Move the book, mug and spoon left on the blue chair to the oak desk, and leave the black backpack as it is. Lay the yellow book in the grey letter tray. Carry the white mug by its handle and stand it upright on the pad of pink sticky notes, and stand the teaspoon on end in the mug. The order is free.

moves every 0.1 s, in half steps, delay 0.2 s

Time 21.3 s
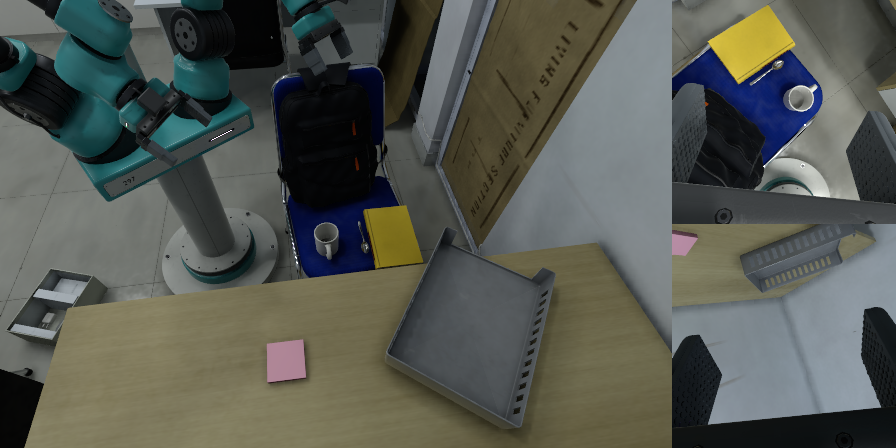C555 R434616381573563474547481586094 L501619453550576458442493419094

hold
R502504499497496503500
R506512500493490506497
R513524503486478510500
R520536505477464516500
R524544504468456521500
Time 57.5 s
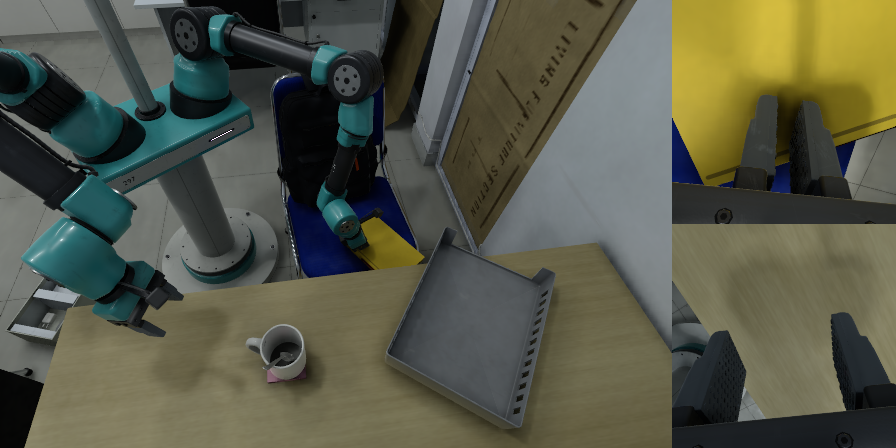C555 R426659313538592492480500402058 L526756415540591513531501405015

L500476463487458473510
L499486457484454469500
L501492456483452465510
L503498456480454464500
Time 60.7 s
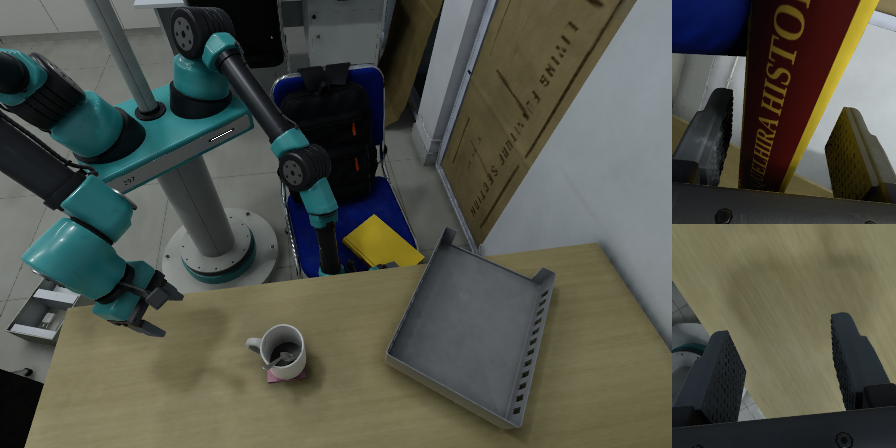C555 R426659313538592492480500402058 L550765392575539554531408523062

L500500500500500500460
L500500500500500500460
L500500500500500500490
L498506501499500502490
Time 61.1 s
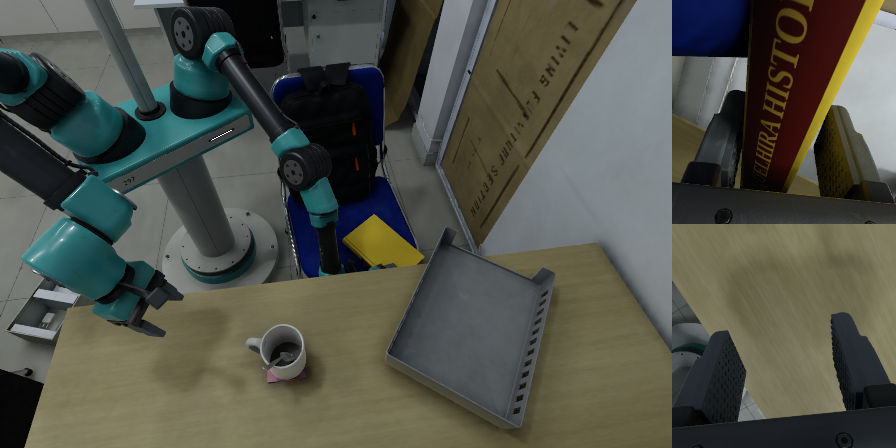C555 R426659313538592492480500402058 L550765392575539553531408523045

L500506500497500503490
L501506502495498503490
hold
hold
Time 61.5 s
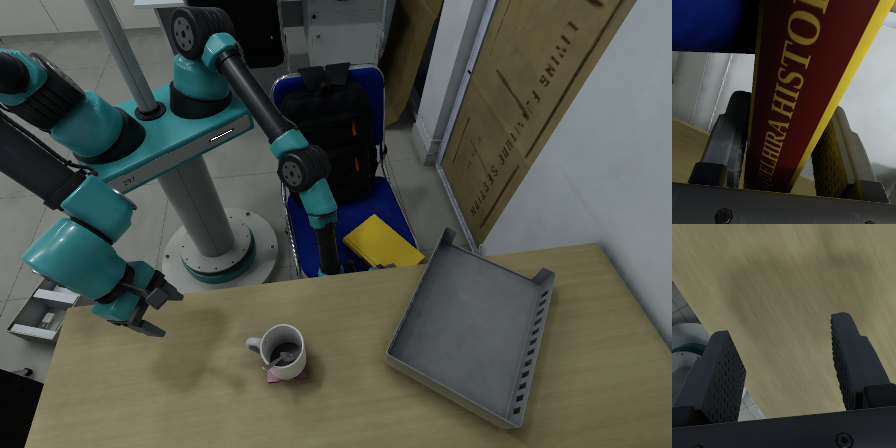C555 R426659313538592492480500402058 L550764392576536554529407521042

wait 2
L499502504493500506500
L500494506
L500482508493500504500
L499472511492500502490
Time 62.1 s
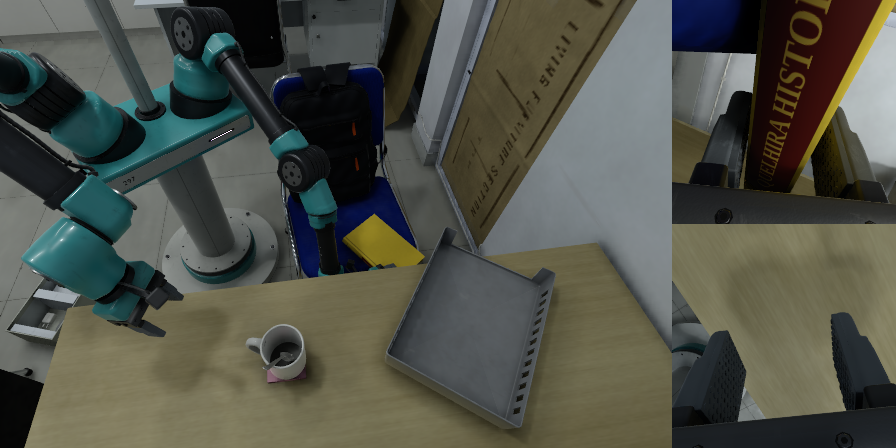C555 R426659313538592492480500402058 L550764392577536554529407520041

L500460515492502500490
L498452517494502500490
L496446518494504502490
L492444517496508501490
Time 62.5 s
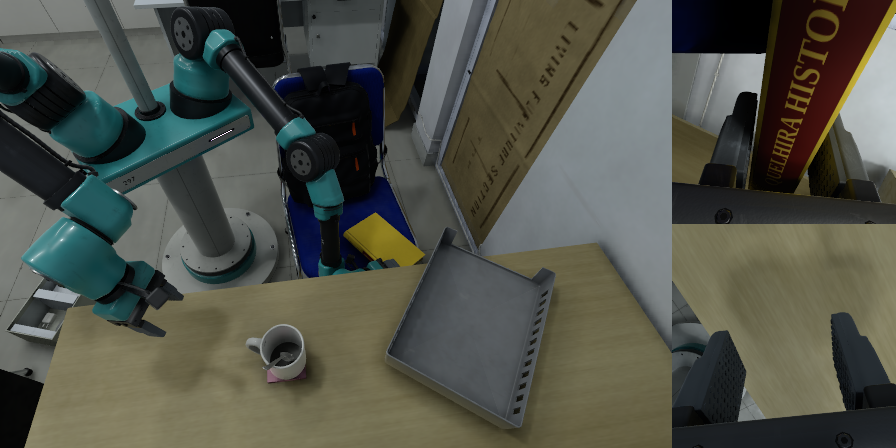C555 R426659313538592492480500402058 L549758394578536552528407523034

L488442518496510499490
L488436518498512501490
L488436516502514499490
L487444514504512499500
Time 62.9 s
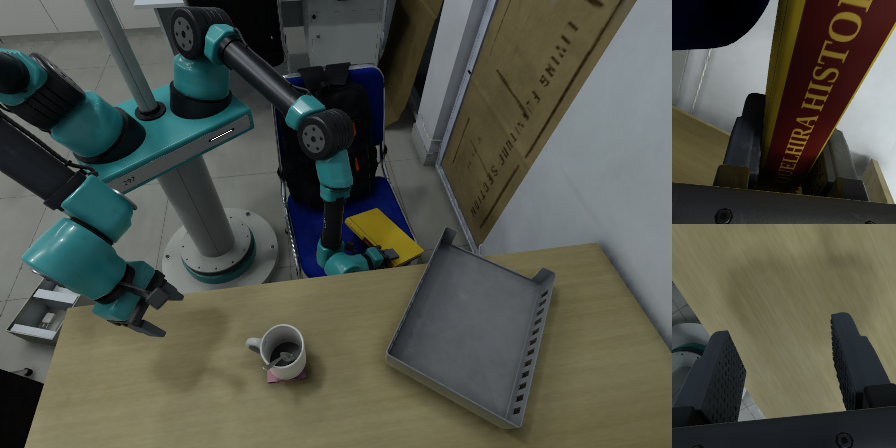C555 R426659313538592492480500402058 L548747398581537545529408524026

L490460511504508499500
L496472507504506499500
hold
L500494500
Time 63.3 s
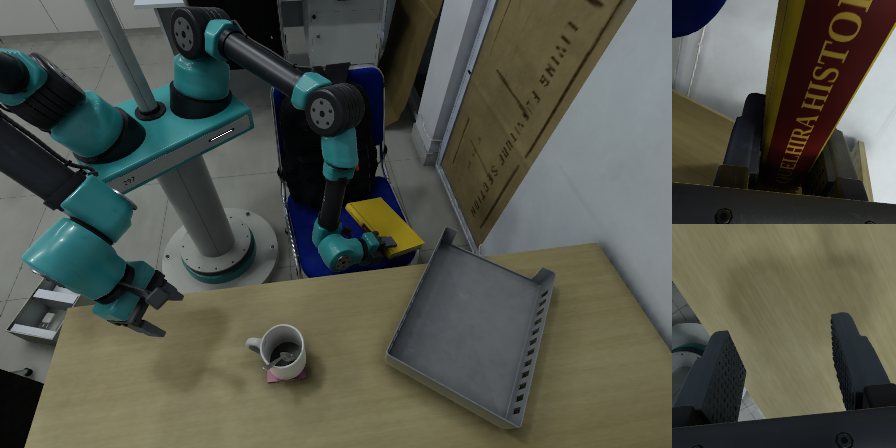C555 R426659313538592492480500402058 L545735401585538538531408523026

hold
L500496500506500500500
hold
L498498501506500498500
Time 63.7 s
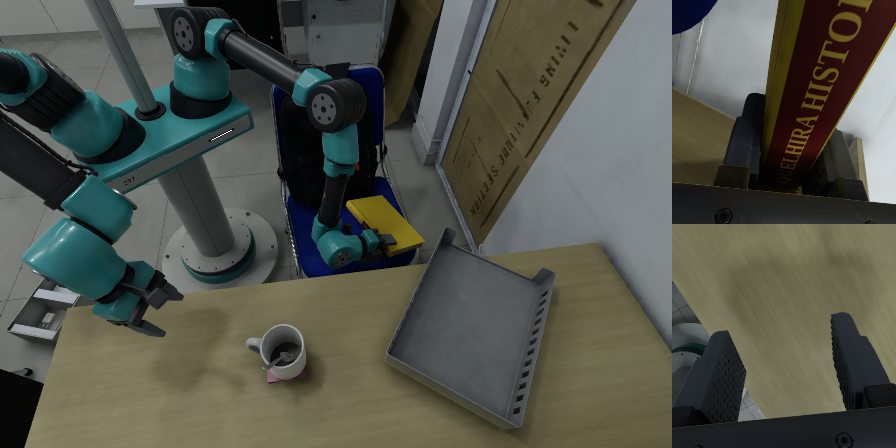C555 R426659313538592492480500402058 L545734401585538537531408522026

L498498499506500498500
hold
L500494500
L502484501
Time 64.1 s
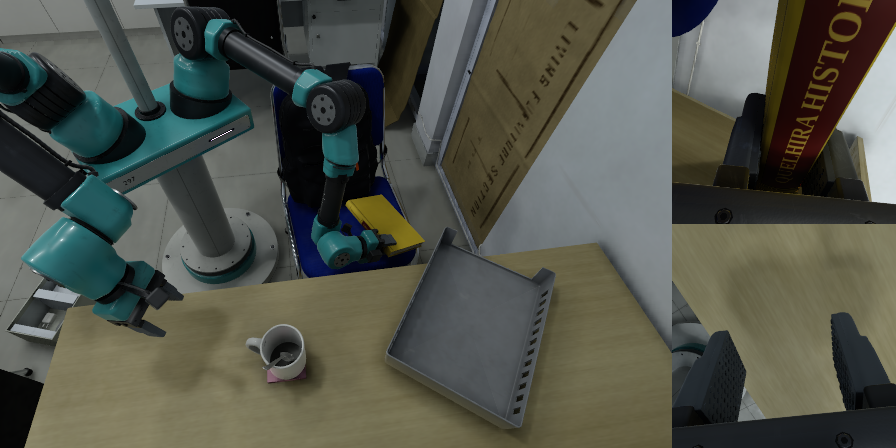C555 R426659313538592492480500402058 L545734401585537537531407521026

L503466503506502500500
L506440507
L508416508504504501500
L512400507503506503500
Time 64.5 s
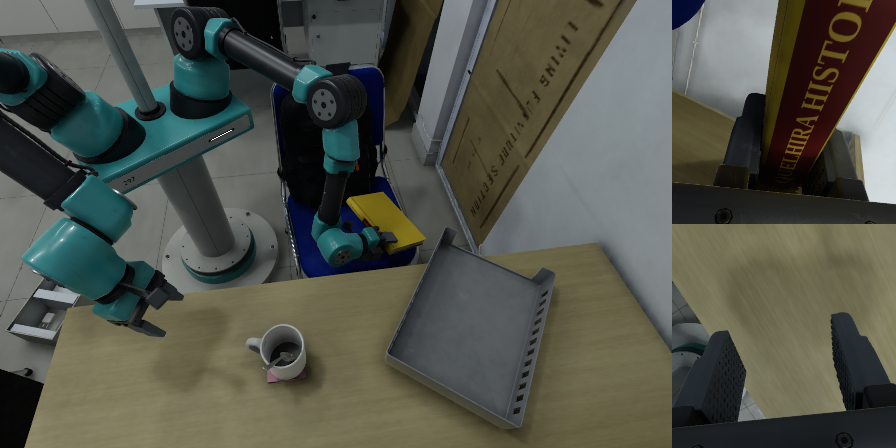C555 R426659313538592492480500402058 L545729402585537537532407520026

L516392504503506505500
L518388499504508507500
L519390495503512510500
L523392492503514512500
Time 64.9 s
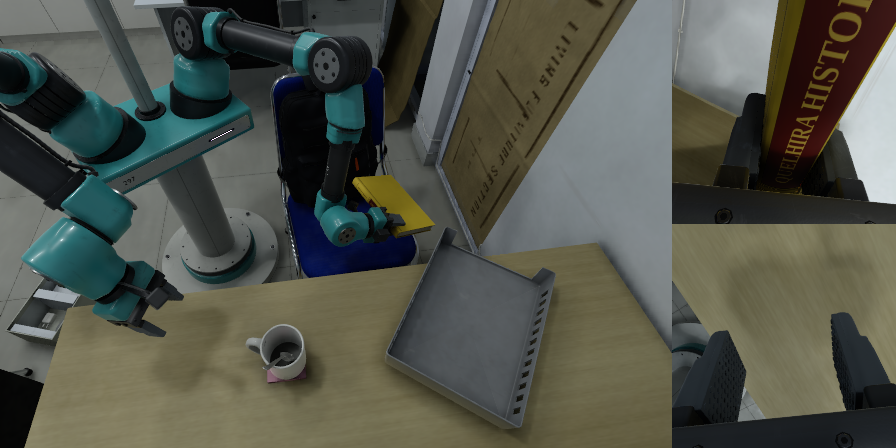C555 R426659313538592492480500402058 L548708403585540533536409519026

L525394485504514514500
L529394478501516512500
L534394470499516511500
L536402464500518508500
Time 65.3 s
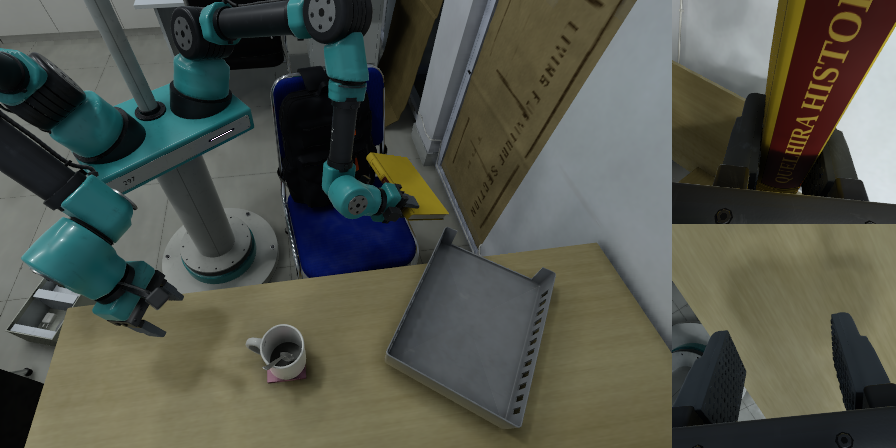C555 R426659313538592492480500402058 L554685400584549524547413516026

L536404455499518504500
L538408447497520503500
L539414438496522501500
L539426430498522501500
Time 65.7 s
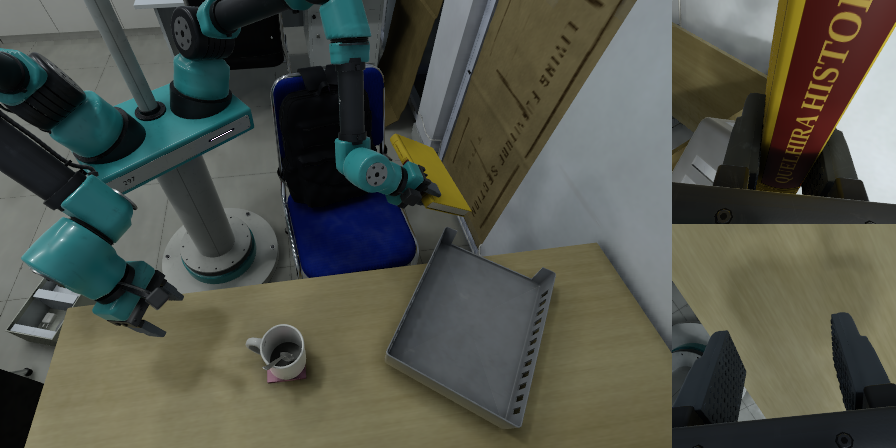C555 R426659313538592492480500402058 L562665391583555509554417512026

L539432419499522498500
L535442406499524496500
L530458401499526496500
L524472394499528496500
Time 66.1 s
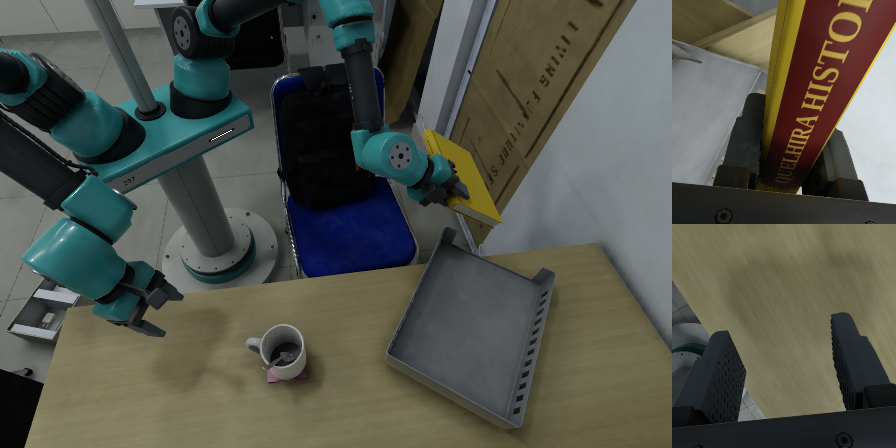C555 R426659313538592492480500402058 L570649375582556492557418506026

L518484390501530496500
L507496386503530495500
L499506386504530493500
L491518387504530493500
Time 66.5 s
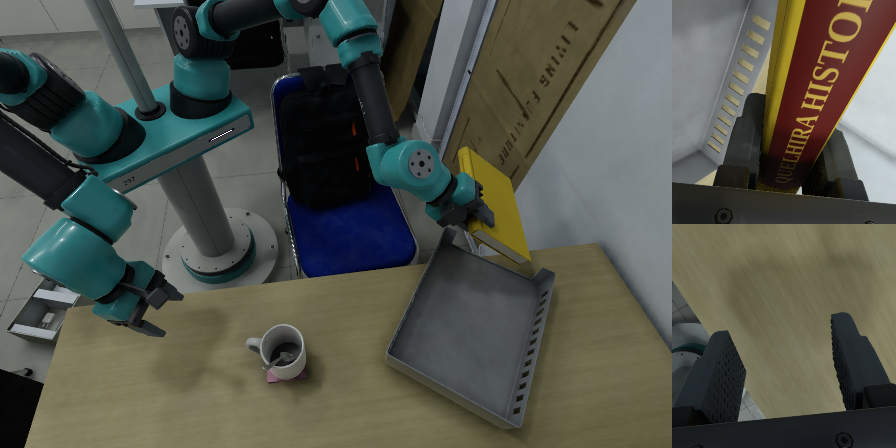C555 R426659313538592492480500402058 L576644352579555472556417495026

L485526390504530493500
L480528400504528491500
L478530411504526491500
L483524436502518493500
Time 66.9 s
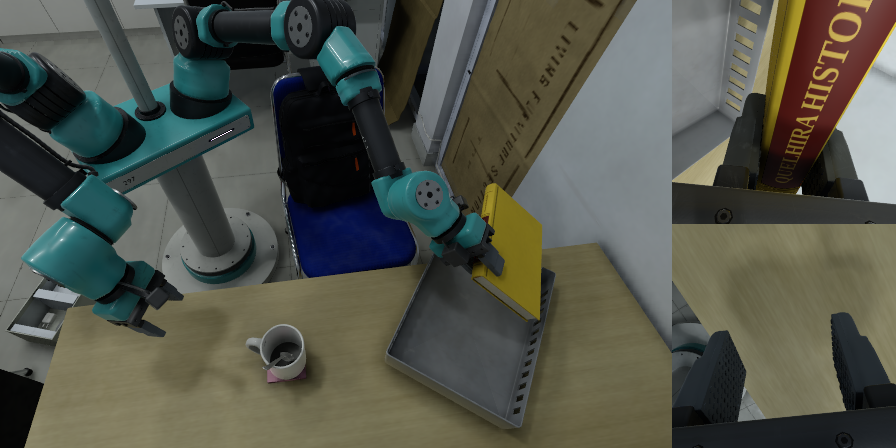C555 R426659313538592492480500402058 L574648328572553455550416482026

L487516460502512493500
L493506483
hold
hold
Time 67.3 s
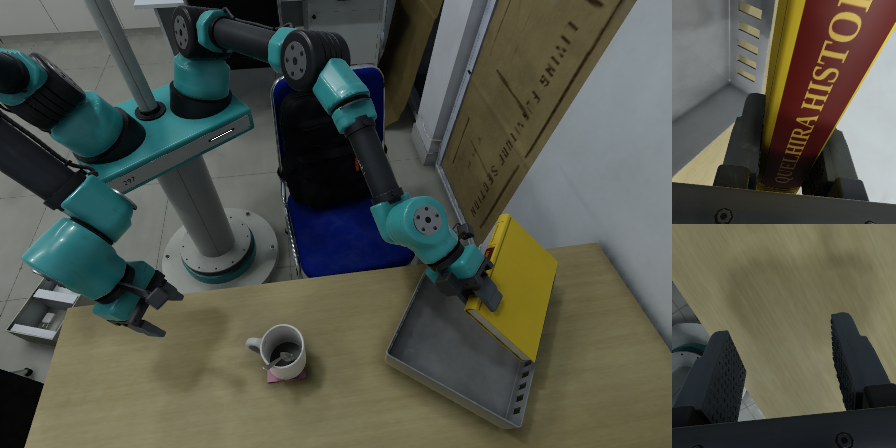C555 R426659313538592492480500402058 L571653315567551446545414475026

L500498500500500494500
hold
hold
L499506498
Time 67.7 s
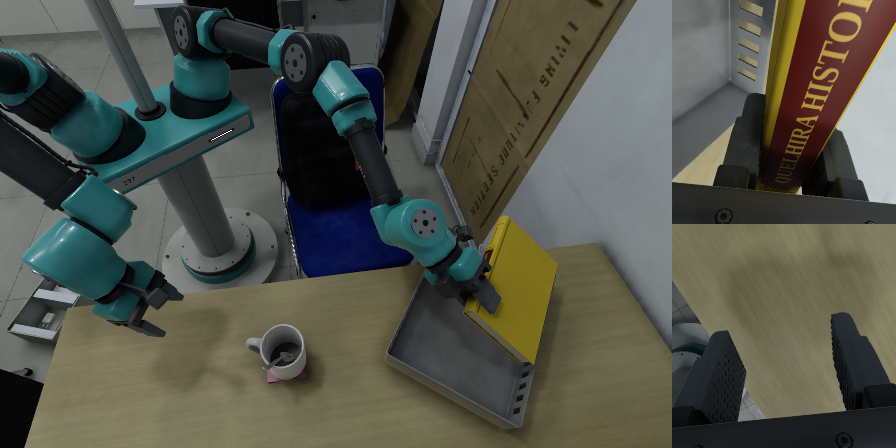C555 R426659313538592492480500402058 L570653315568550446544414476026

L497520495
L496536493
L497546495501500496500
L499554498
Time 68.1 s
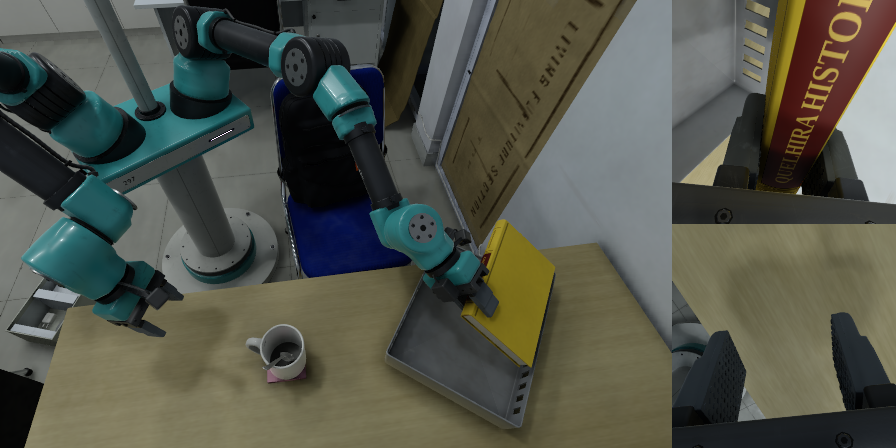C555 R426659313538592492480500402058 L570656314567550445544414476026

L500550500
L500542500
L500530500
L500520500
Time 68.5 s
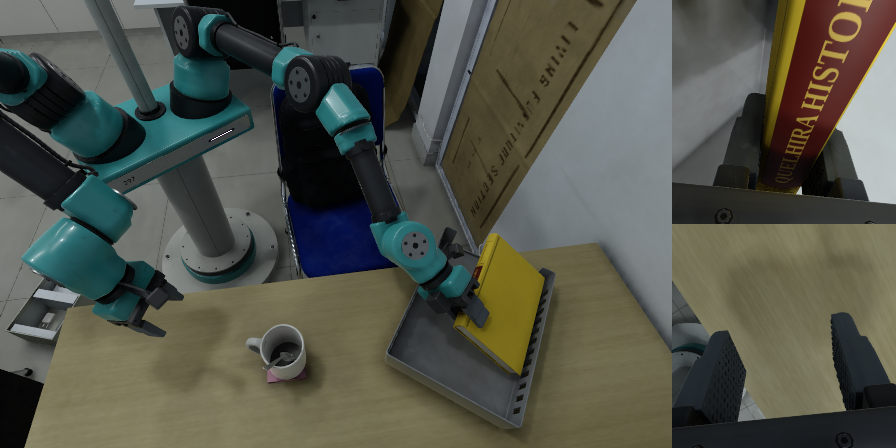C555 R426659313538592492480500402058 L570668314568549445544413476026

L500510500
hold
hold
hold
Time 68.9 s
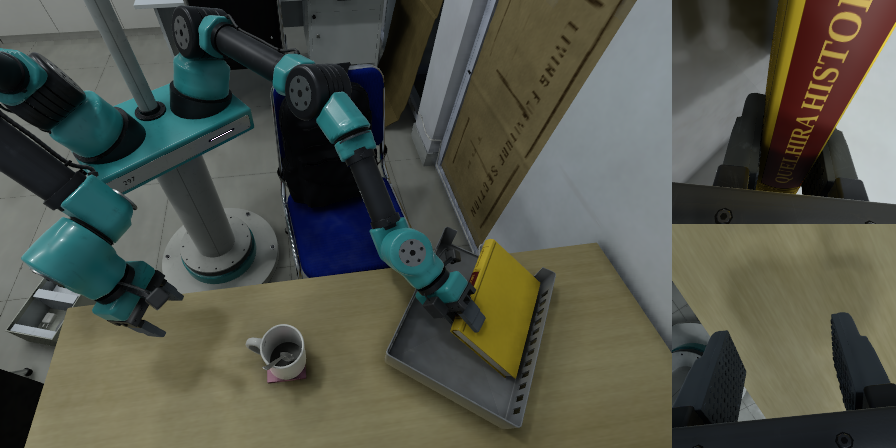C555 R426659313538592492480500402058 L570672314568549445544413476026

hold
L500502500500500500510
L500504500501500502520
L499506502502500501500
L499506502503500503519
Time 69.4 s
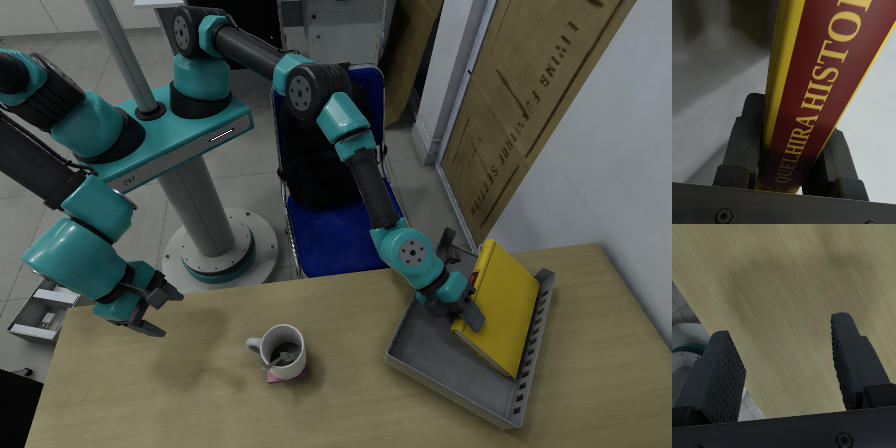C555 R426659313538592492480500402058 L570672314567550445545414476031

L500506500503500503500
L500506500503500503517
L500506500503500505500
L500506500503500505517
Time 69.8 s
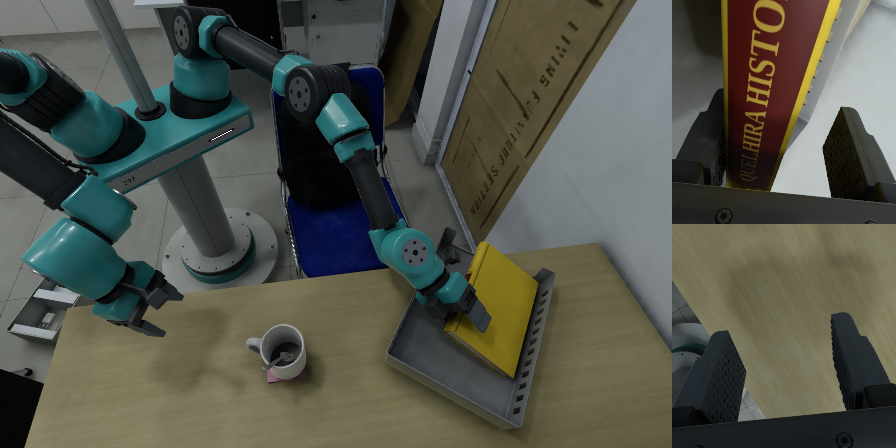C555 R426659313538592492480500402058 L569674314566552446546415475059

L501508498
L501508498502500506512
L498508501504500509500
L493506504507500511500
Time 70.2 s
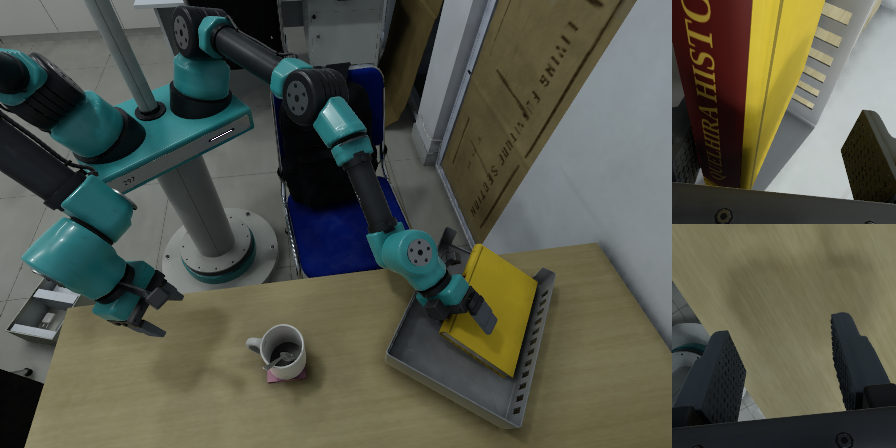C555 R426659313538592492480500402058 L570676314565555447549417473086

L487506507510500514500
L484506510511498520500
L480504511512498522500
L480502511509500520500
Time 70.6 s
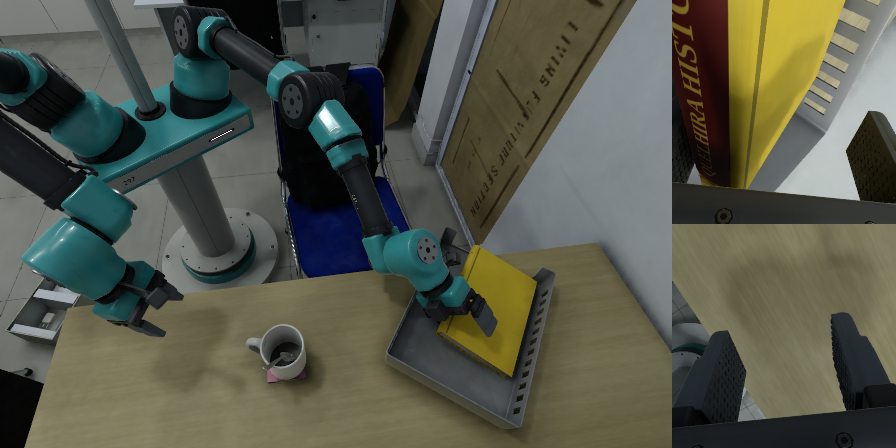C555 R426659313538592492480500402058 L569678314560562449555422470094

L480496509508500516500
L480488509507500511500
L477474514503500505500
L470456518
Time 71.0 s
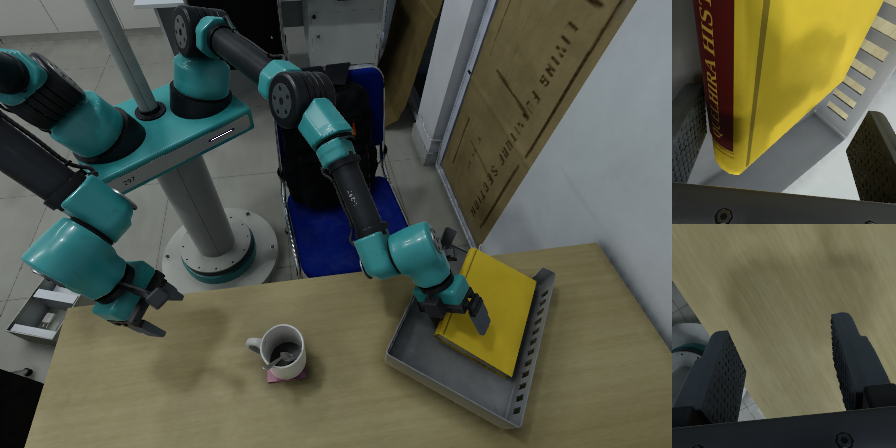C555 R426659313538592492480500402058 L565678316551573454565433464094

L457438524
L449426528
L448414530
L448410528
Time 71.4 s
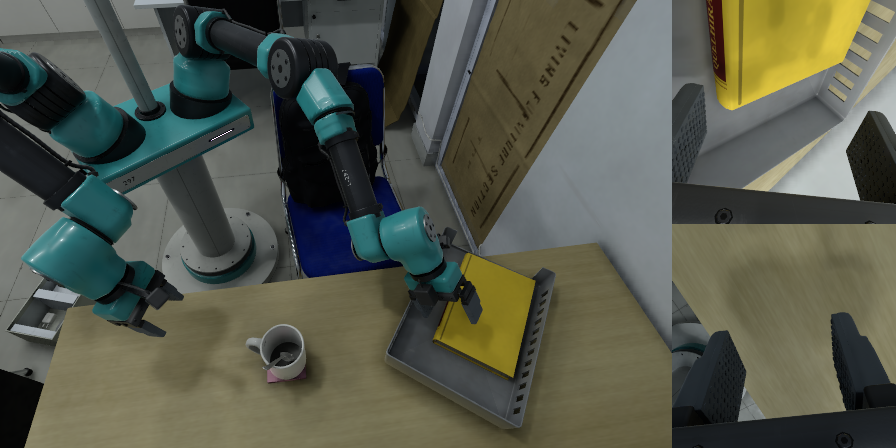C555 R426659313538592492480500402058 L558669320549575455566435464094

L450406530
L453408527
L461422523
L471446516
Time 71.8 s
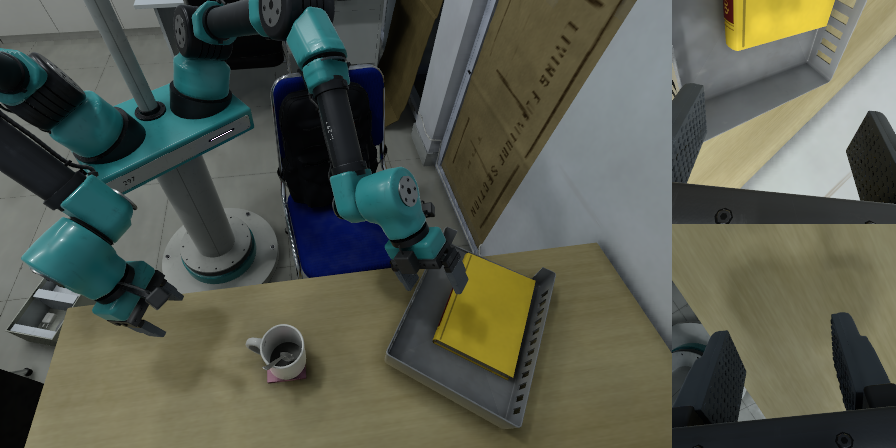C555 R426659313538592492480500402058 L547650326549575455566434464094

L486474508
hold
hold
hold
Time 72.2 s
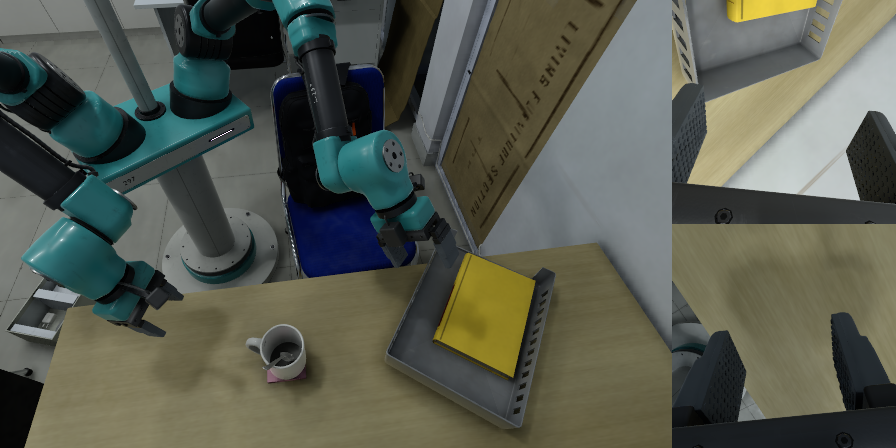C555 R426659313538592492480500402058 L541637330549575455566435464094

hold
hold
hold
hold
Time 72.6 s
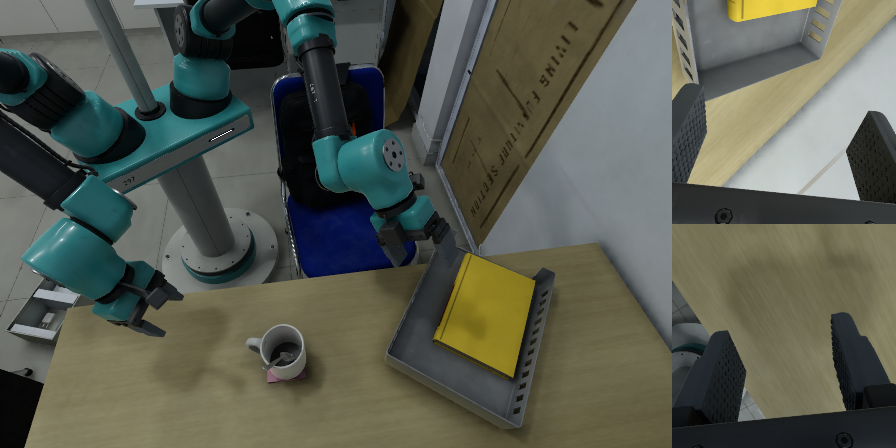C555 R426659313538592492480500402058 L541637330549575455566435463094

hold
hold
hold
hold
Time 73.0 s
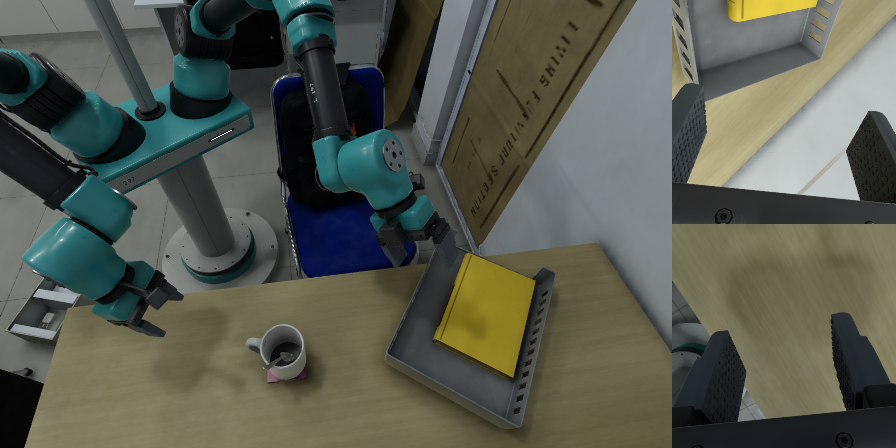C555 R426659313538592492480500402058 L541637330549575455566435463094

done
